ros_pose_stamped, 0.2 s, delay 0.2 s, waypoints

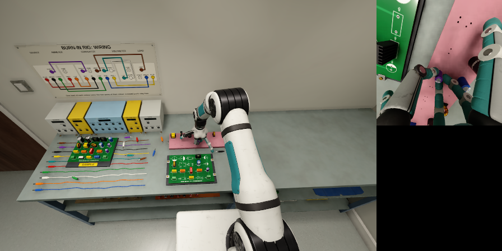R 652 89 41, 0 0 -100, 87 -50 0, 11, tips 0 -14 146, 110 -36 131, 8 11 146, -8 11 147, -111 -36 131. Base. Camera 22 184 921, 66 -3 -75, -4 -100 0
pose: {position: {x: 0.6523, y: 0.0893, z: 0.0409}, orientation: {x: 0.866, y: 0.500, z: 0.000, w: 0.000}}
gripper: {position: 0.0114}
thumb: {thumb_x: 0.0000, thumb_y: -0.0145, thumb_z: 0.1464}
index: {index_x: 0.1102, index_y: -0.0357, index_z: 0.1314}
middle: {middle_x: 0.0079, middle_y: 0.0105, middle_z: 0.1462}
ring: {ring_x: -0.0083, ring_y: 0.0107, ring_z: 0.1466}
little: {little_x: -0.1107, little_y: -0.0359, little_z: 0.1307}
base: {forward: 0.0000, left: 0.0000, turn_left: 0.000}

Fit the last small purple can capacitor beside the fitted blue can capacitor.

pose: {position: {x: 0.6159, y: 0.0804, z: 0.0742}, orientation: {x: 0.867, y: 0.498, z: 0.001, w: -0.001}}
gripper: {position: 0.0000}
thumb: {thumb_x: 0.0000, thumb_y: -0.0026, thumb_z: 0.1391}
index: {index_x: 0.1008, index_y: -0.0325, index_z: 0.1386}
middle: {middle_x: 0.0020, middle_y: 0.0024, middle_z: 0.1403}
ring: {ring_x: -0.0022, ring_y: 0.0030, ring_z: 0.1408}
little: {little_x: -0.1012, little_y: -0.0327, little_z: 0.1381}
base: {forward: 0.0002, left: -0.0005, turn_left: 0.000}
